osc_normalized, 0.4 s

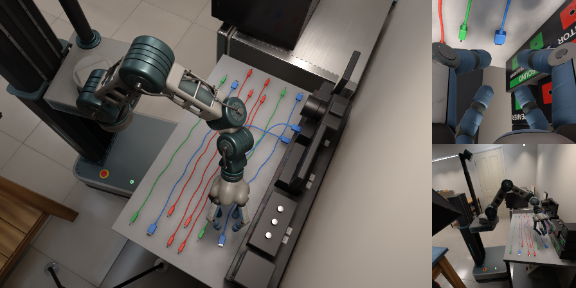R 595 -319 108, 12 -57 -81, 81 -42 41, 49, tips 0 -34 158, 34 0 158, 0 34 158, -34 0 158. Base. Camera 588 -470 1035, -9 37 -93, 96 27 2

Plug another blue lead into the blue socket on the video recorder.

[-0.029, -0.034, 0.004, 0.080, 0.006, -0.417, 0.39, 0.000, 0.000, 0.000, 0.000, 0.000, 0.000, 0.000, 0.000, 0.000, 0.000, 0.000, 0.000, 0.000, 0.000, 0.000]
